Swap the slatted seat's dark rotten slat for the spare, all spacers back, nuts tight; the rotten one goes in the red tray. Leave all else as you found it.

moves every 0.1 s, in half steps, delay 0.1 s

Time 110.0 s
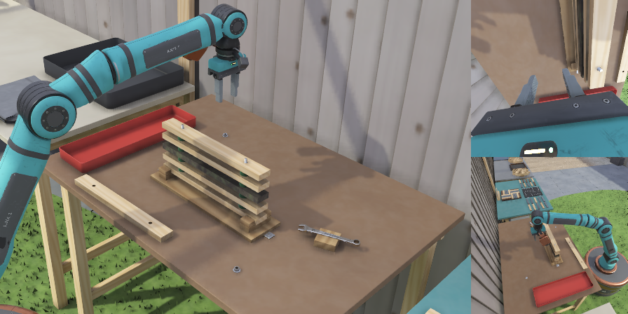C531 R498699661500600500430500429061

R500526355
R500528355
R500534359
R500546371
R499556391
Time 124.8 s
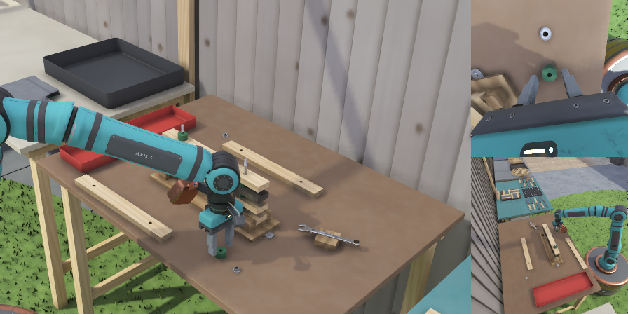C531 R497755564500600500429500430047

R467394583
R460404601
R455412611
R452420618
R450426622
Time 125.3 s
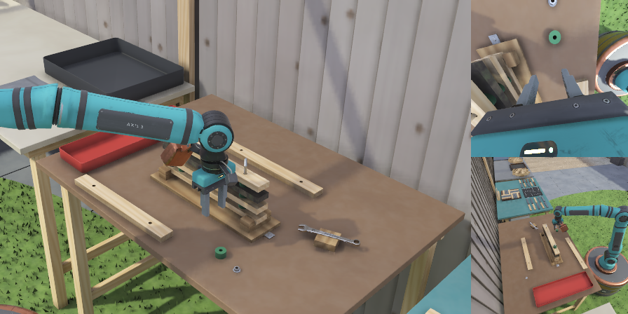C531 R491737580500600499429500430047

R451432624
R451436626
R449438626
R449440628
R447442629
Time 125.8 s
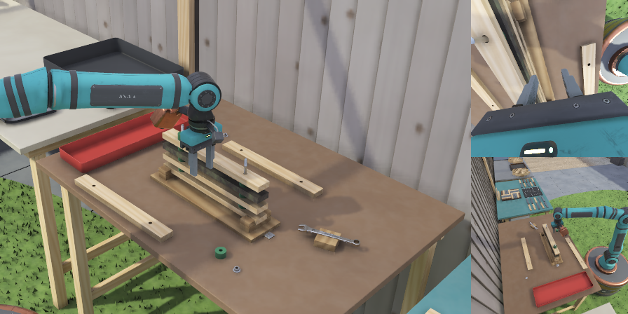C531 R481722608500600499429500430047

R450444630
R448446631
R449452628
R450464622
R457484611
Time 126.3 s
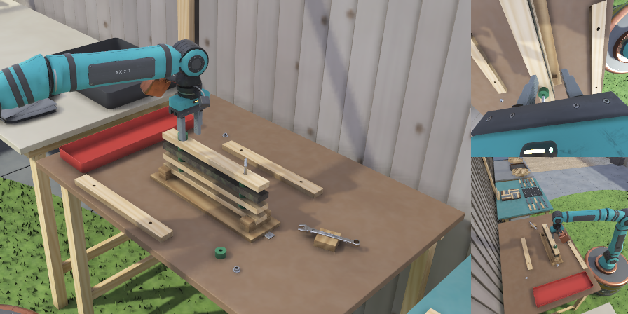C531 R472712633500600499429500430047

R467518579
R480548545
R490562518
R497558505
R498542500
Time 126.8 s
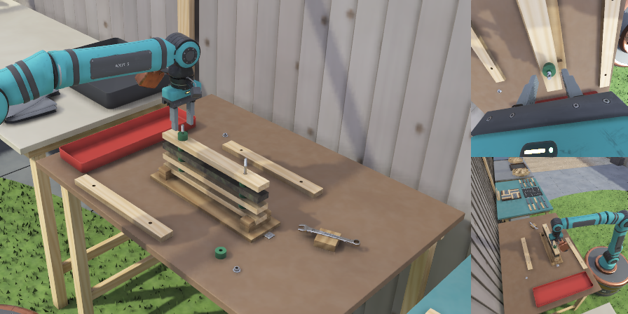C531 R466716648500600500429500430047

R498528498
R496516499
R496510499
hold
R498500500
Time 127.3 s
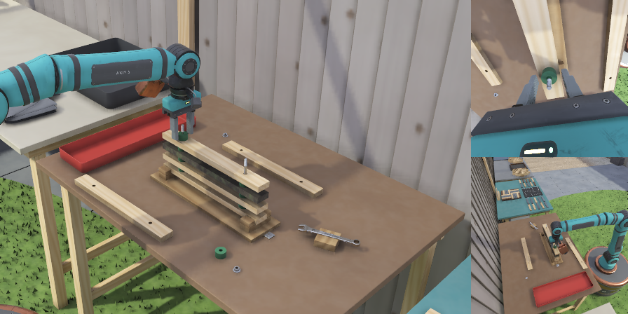C531 R466723648500600500429500429047

hold
hold
R498498498500498500473
hold
hold
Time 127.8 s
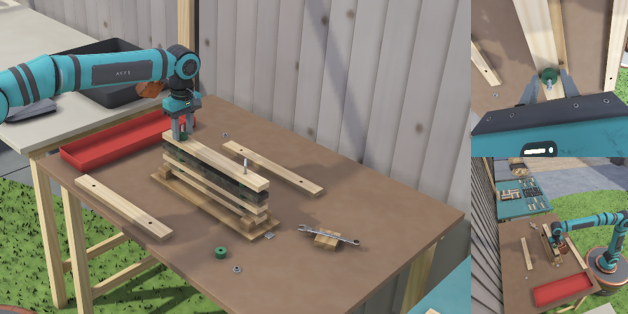C531 R466723648500600500429500429031

hold
R498488500
R498472500
R498450500
R496426501
R496412501
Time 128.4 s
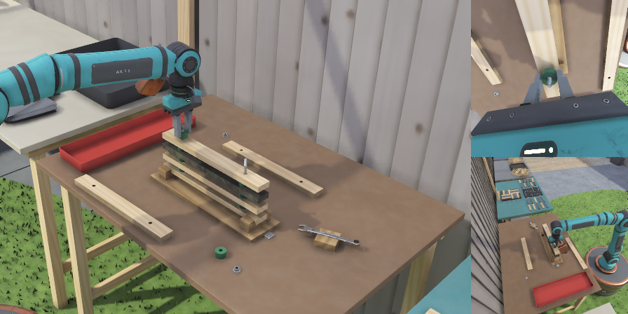C531 R466720648500600500430500429029

R496406501
R502426514
R509460537
R515502565
R522538588
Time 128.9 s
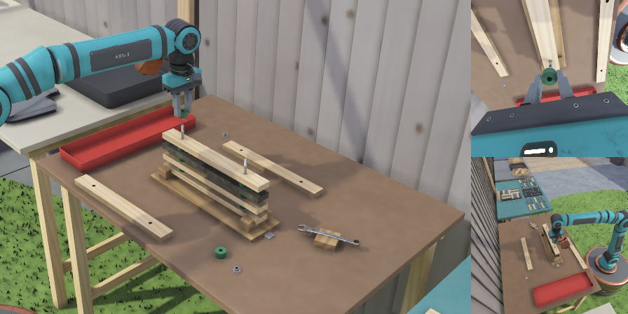C531 R467705650500600500430500429029

R524564600
R525578608
R527584607
R527584607
R527586607
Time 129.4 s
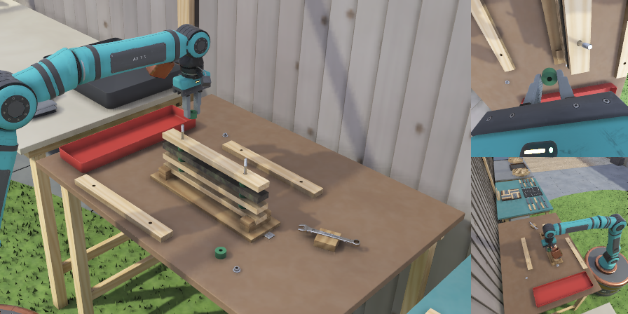C531 R473719673500600499430500429029

R525586606
R525586608
R525586606
R527588605
R526592601
